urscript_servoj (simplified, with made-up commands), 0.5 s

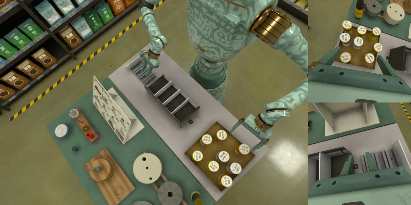R joints 35 39 -67 119 35 -95 -80, 449 -156 139, 65 0 -76, 0 -100 0, 36. L joints -35 52 39 126 76 -78 -143, 359 489 236, 60 4 -80, 8 -100 1, 110. Torso joints 430. Base. Camera 656 395 1173, -11 -33 -94, -76 64 -13
right: servoj([0.6196, 0.6819, -1.1647, 2.0736, 0.6113, -1.6583, -1.4049])
right: rq_move(172)
left: servoj([-0.6115, 0.9114, 0.6740, 2.2017, 1.3290, -1.3601, -2.4919])
left: rq_move(0)
set_torso([0.430])
set_base([0.000, 0.000, 0.0000])

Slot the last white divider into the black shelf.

right: servoj([0.5808, 0.9967, -1.1657, 2.0370, 0.5295, -1.2268, -1.5452])
right: rq_move(171)
left: servoj([-0.6112, 0.9120, 0.6732, 2.2021, 1.3278, -1.3609, -2.4903])
set_base([0.000, 0.000, -0.0005])
